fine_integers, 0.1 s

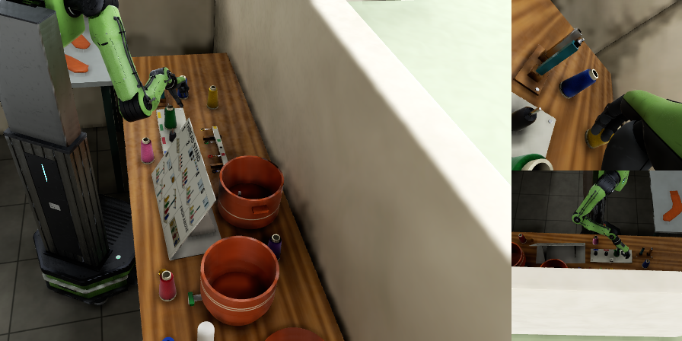R 365 -322 137, 17 -35 -92, 97 23 9, 58, tips 15 10 125, 24 83 125, 6 83 125, -10 41 62. Camera -1165 -1005 1316, 71 15 -69, 29 -95 9
36498,-32239,13703,17381,21530,-2389,5791,1533,985,12457,2366,8291,12549,580,8261,12533,-977,4119,6186

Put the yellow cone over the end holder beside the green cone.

41093,-34632,13708,18045,20729,-2392,5856,1543,939,12452,2364,8326,12548,576,8281,12528,-977,4019,6586
